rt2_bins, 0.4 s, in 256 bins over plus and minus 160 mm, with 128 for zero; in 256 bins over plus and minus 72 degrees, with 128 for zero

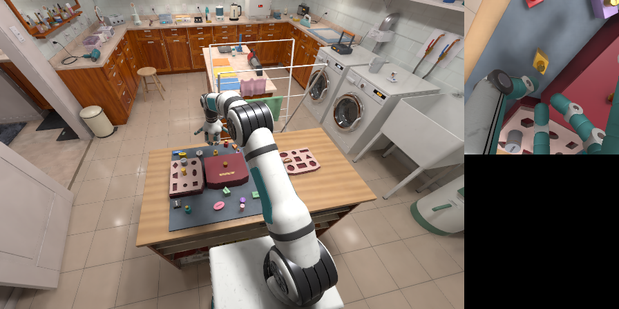R 725 137 146, 0 0 -100, -96 29 0, 22, tips 0 -19 146, 112 -36 130, 11 15 147, -11 15 146, -113 -37 129. Base. Camera 20 173 839, 64 -13 -76, -19 -98 0

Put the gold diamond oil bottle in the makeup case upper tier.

0 130 128 108 129 127 116 220 128 128 128 128 128 128 128 128 128 128 128 128 128 128 128 128 128 128
